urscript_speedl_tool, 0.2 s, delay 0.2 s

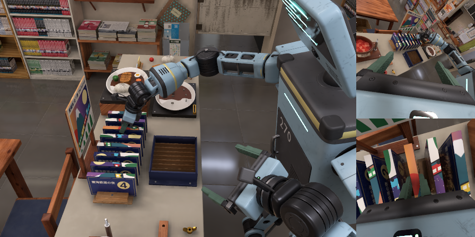R -222 868 966, -41 91 2, 3 0 100, 20. L 111 499 424, -51 42 75, 63 -41 66, 110. Base. Camera 977, 1 64 77, 100 -2 0

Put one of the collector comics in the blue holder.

speedl(in_tool([0.026, 0.001, -0.060, 0.00, 0.00, 0.00]), a=5) # right
rq_move(255) # right
speedl(in_tool([0.000, 0.000, 0.000, 0.00, 0.00, 0.00]), a=5) # left
rq_move(0) # left
set_base([0.000, 0.000, 0.00])
